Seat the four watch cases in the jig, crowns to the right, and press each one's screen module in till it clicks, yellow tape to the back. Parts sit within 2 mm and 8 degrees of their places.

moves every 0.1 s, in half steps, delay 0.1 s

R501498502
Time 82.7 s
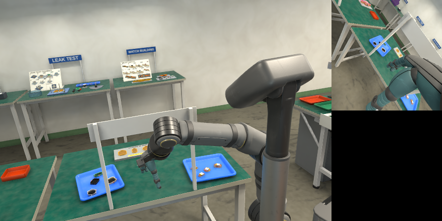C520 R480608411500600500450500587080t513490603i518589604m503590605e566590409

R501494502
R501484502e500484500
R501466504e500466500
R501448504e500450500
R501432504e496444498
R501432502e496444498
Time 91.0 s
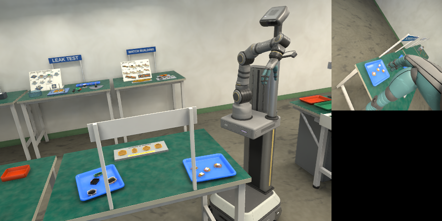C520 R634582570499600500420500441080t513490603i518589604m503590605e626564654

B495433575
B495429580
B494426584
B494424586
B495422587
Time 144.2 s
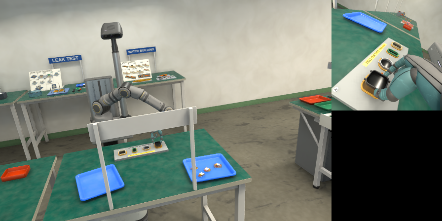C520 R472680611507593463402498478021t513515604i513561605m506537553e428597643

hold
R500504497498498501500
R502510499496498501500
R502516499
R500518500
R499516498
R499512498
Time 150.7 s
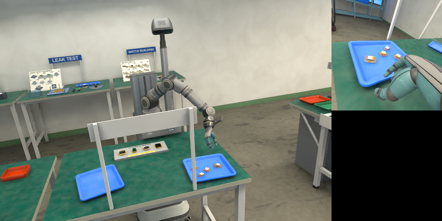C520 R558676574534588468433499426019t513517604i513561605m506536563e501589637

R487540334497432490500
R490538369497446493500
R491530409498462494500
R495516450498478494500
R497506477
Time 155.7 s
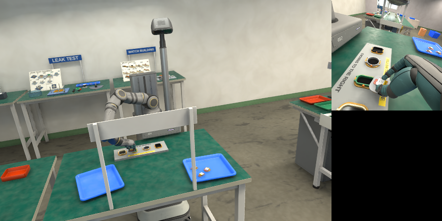C520 R431676589500585553600500501007t514524604i513551606m506537558e416606632

R417520531502462499500
R453512518
R478508508500490500500
hold
hold
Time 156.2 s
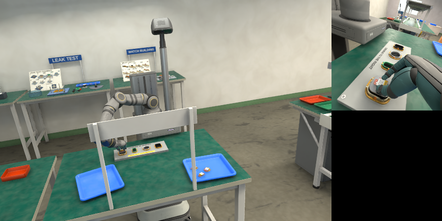C520 R417679594490585552598499521007t513524604i513551606m506537558e415610631

R500500500501498502500
hold
hold
R502504499501504502500
R502510499503508503500
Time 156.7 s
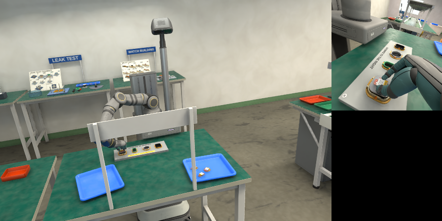C520 R416680594489585552598500522007t513524604i513551606m506537558e415610631

R503514500
R501516502
R500514500
R500512500
Rt502504499
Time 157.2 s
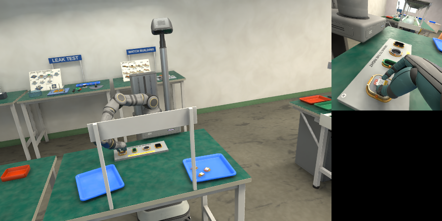C520 R417682594489584553598501519007t512524604i513551606m506537558e415611630

hold
hold
hold
hold
hold
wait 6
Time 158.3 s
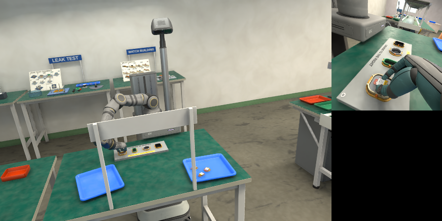C520 R417683594489584553598501519007t514524604i513551606m506537558e415612630

hold
hold
hold
hold
hold
hold
Rt500504499
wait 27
R500500500t500503500
Rt500501500i500499500
Rt500499500i500501500
hold
R500498500t500498500i500502500
R500496500t500497500i499503500
R502488499t500495500i499507500
R505480496500502500500t500493500i500511499m500500502
R524466488497504500500t500495500i500509499
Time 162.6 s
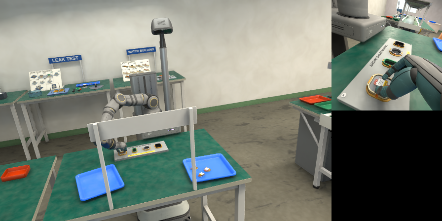C520 R417682595489584553598501519012t513520605i513554606m506537558e415611630

R548458477492508499500t500498500i500505500m500500503
R584464461486512498500i500501500
R614478447479518496500t500501500m500500502e513468503
R635490438476522496500e514474499
R645496435475524497500
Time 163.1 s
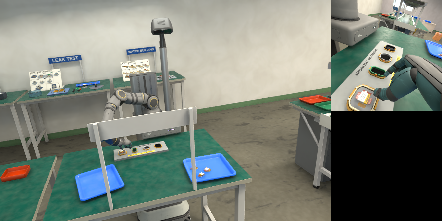C520 R427676589492587548599501513020t513516605i513562605m506536562e417605631

R647496433475524497500
R649498434473524499500
R648498432473522499500
R648498432472522500500
R648498432472524500500
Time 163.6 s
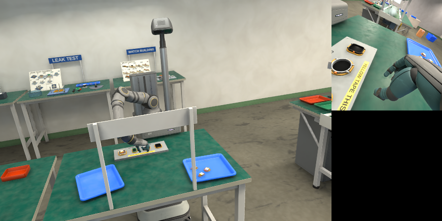C520 R456676575500594533600501497020t513517605i513562605m506536562e422601629

R649498434473524501500
R649498434473524501500
R651498432473522501500
R650498431473524504500
R650498431473524504500
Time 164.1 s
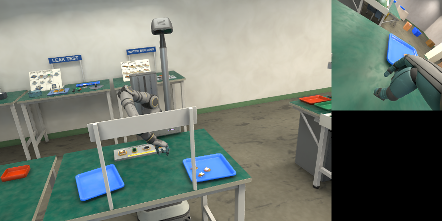C520 R486676561502599516598501482020t513517605i513562605m506536562e432598622

R650498431472524507500
R649502434472522507500
R651508432472522507500
R651516432472522507500
R645530435473522509500
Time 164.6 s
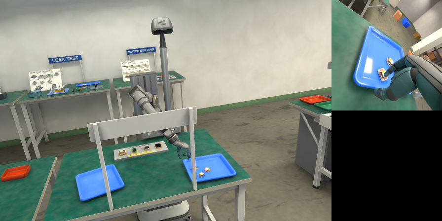C520 R515676547499600498594501467020t513517605i513562605m506536562e452598615

R636538439476522509500
R606536453481516508500
R572526468485512504500
R537514483
hold
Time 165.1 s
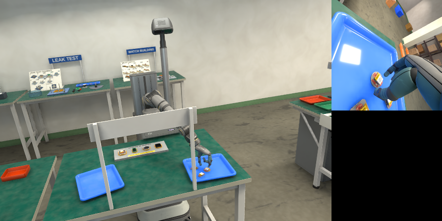C520 R538682536493599486589500455020t513517605i513562605m506536562e476607612

hold
hold
hold
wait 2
R497510500t500505500i500495500
R497520500
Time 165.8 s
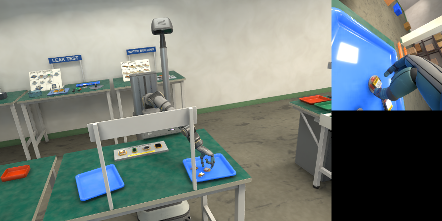C520 R542683535492598483588499453020t513517605i513562605m506536562e478608612

R498520501t500505500i500495500
Rt500505500i500495500
Ri500495500
Rt499504500i500495500
R499502498t500504500i501495500
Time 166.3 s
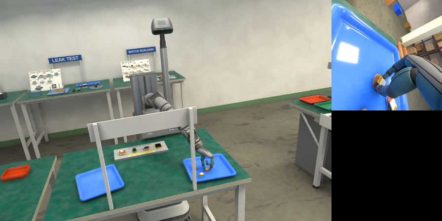C520 R542686535492598483588499453009t513523605i513555605m506536562e478610611

Rt500505500
Rt500503499i500496499
Rm500500498
Rm500500497
hold
Rm500500498
hold
R497498500
R497488500
R488470507500506500500
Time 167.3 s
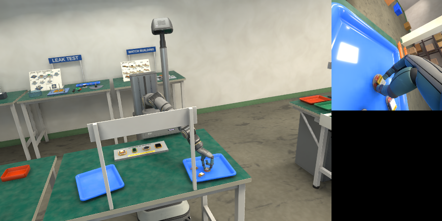C520 R542686535492598483588499453007t513525604i513552605m506537559e479610611

R475446520500520500500
R450440540501540502500
R424448561501560502500
R402468576501578502500
R387482583500588500500
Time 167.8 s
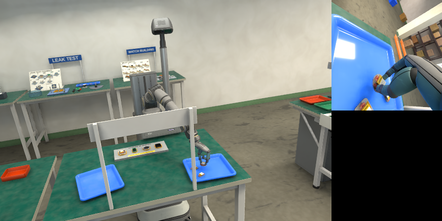C520 R536678540488598485580500440007t513525604i513552605m506537559e479596618

R381490585500594500500
R380490584499594498500
R380492584499594498500
R383492584498594501500
R383492584498594501500t501504499m500500499
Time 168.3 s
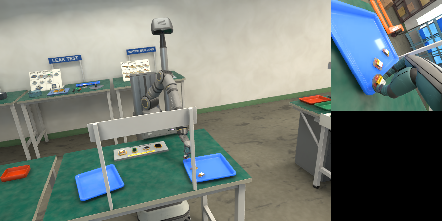C520 R513677557482598495530500405007t513525604i513552605m506537559e495580643

R383494584500594503500
R383494584500594503500
R383498587500594503500
R383498587500594503500
R383498587500594503500e519512533
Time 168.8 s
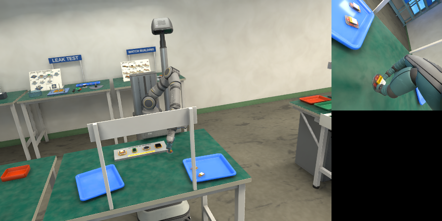C520 R492676573483598505473500404007t513525604i513552605m506537558e506582660

R383500587501594502500e512510518
R383502587501592502500
R384508586501590502500
R389514582501586502500
R404518569501574502500
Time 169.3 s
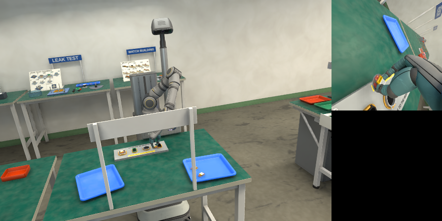C520 R467676593490598515417500444007t513525604i513552606m506537558e508583664

R430518551501554502500
R459514528501532502500
R480508513
hold
hold
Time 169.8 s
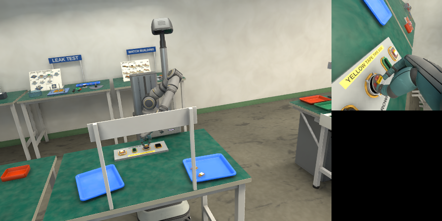C520 R454679603495598518403500477007t513525604i513552606m506537558e510586659

hold
hold
R500504500503498500500
R500510500504496502500
R500516500
R500518500
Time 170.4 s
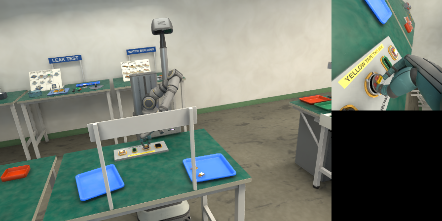C520 R454680604495598519403499477007t513525604i513552606m506537558e510586659

R500516500
R499512498
hold
hold
hold
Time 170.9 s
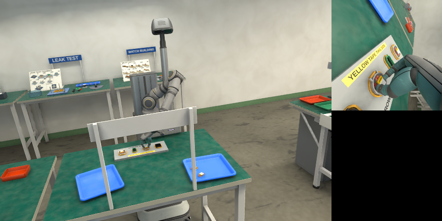C520 R454683604494598520403499476007t513525604i513552605m506537558e511588657

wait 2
Rt500501500i500498500
R500498500t500499500i500499500
Ri500501500
Rt500498500i500502500
R497498500t500498500i500503500
R497496500t500497500i500503500
R499488498t500493500i500508500m500500502
